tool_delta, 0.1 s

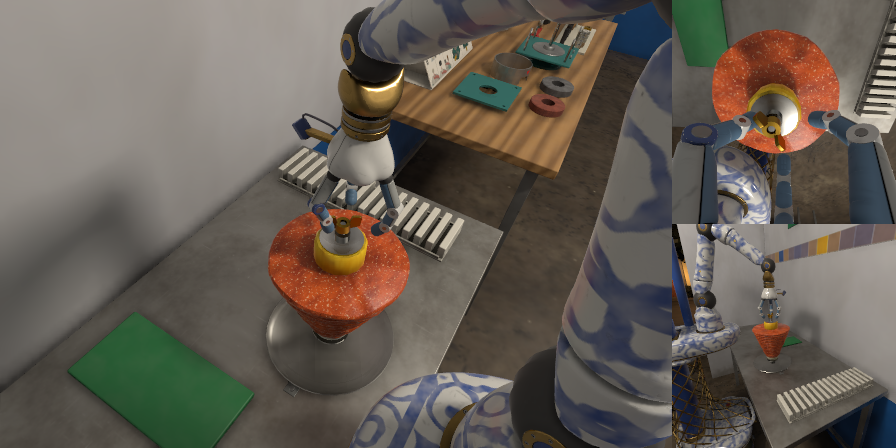R 55 442 457, 0 100 0, 86 0 51, 63, tips 0 -40 146, 34 20 147, -35 20 147. Base. Camera 767, 5 71 70, 100 -7 0

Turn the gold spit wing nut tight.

R519511500500500500501t500499500i500501500m500500500 B500500500
